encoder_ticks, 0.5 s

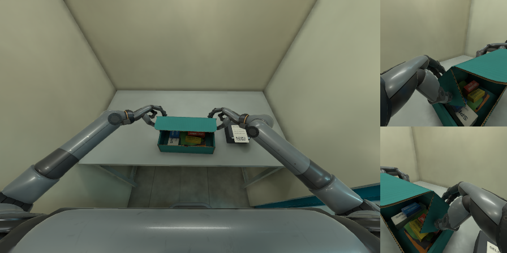R joints 2 51 -24 120 67 -32 21, 520 -119 165, 2 67 -74, 93 26 26, 52, tips 16 12 123, 27 81 125, 6 82 125, -13 40 66. L joints 6 57 -21 115 91 -35 3, 528 150 171, -4 -68 -73, -90 34 -27, 50, tips 16 -13 123, 26 -79 125, 6 -80 124, -13 -40 67. Torso joints 753. Base. Head 0 54. Camera 123 0 678, 58 0 -81, 0 -100 0
2075,2628,1777,3418,2812,1679,2285,52,16,12,123,27,81,125,6,82,125,-13,40,66,2116,2696,1808,3358,3082,1654,2084,50,16,-13,123,26,-79,125,6,-80,124,-13,-40,67,753,0,0,2048,2049,2666

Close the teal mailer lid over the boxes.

2014,2620,1762,3430,2785,1759,2210,37,17,14,124,27,78,124,6,77,125,-13,40,66,2046,2674,1825,3374,3098,1706,1971,46,17,-15,123,26,-79,124,6,-79,125,-13,-41,67,753,0,0,2048,2049,2666
